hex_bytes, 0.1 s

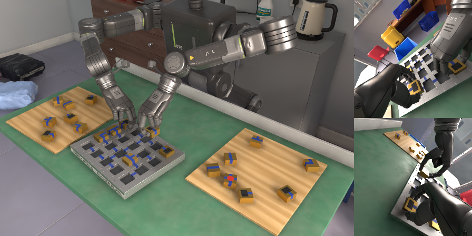R -182 661 937, 0 100 0, 71 0 -71, 30, tips 16 24 124, 23 70 125, 7 70 125, -10 43 56, -22 42 51. L -82 621 845, 0 100 0, 71 0 70, 31, tips 15 -24 124, 23 -69 125, 6 -69 125, -10 -43 56, -22 -42 51. Base. Camera 704, 0 57 82, 100 0 0

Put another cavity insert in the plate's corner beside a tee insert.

80380080F800800800D777F177484080D84D81A7FC855828800800800800800800800800800800800800D6A800800800800800800800800800800800800800800800800800800
